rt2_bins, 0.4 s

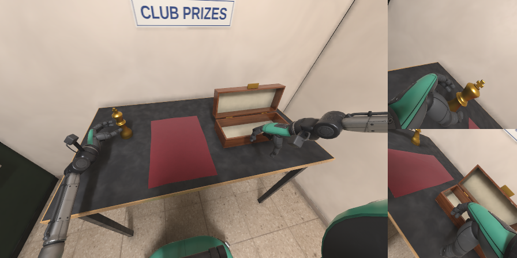R 402 -365 105, 0 0 -100, 94 34 0, 78, tips 15 0 124, 24 93 126, 6 93 125, -10 40 66, -22 39 59. L 637 250 89, 69 -71 -17, -72 -70 -1, 56, tips 15 -11 124, 24 -83 126, 6 -82 125, -10 -40 66, -21 -39 60. Base. Camera 139 -17 518, 69 -16 -70, -19 -98 2

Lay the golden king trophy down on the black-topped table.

0 128 128 128 128 128 128 47 128 128 128 128 128 128 128 128 128 128 128 128 128 128 128 150 105 121 128 128 128 141 128 124 128 128 133 128 128 133 128 128 128 128 128 128 128 128 128 128
